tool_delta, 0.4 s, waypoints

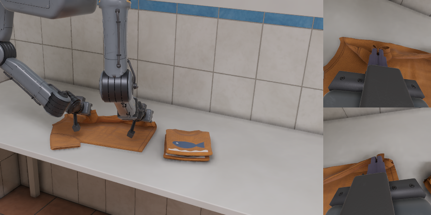R -40 701 1617, 21 50 84, 97 0 -25, 3. L -296 687 1625, 16 53 83, 98 -1 -19, 4. Base. Camera 1552, 1 37 93, 100 -4 0

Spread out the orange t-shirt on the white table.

R496500497501499500497 L490500496501500499499 B500500500
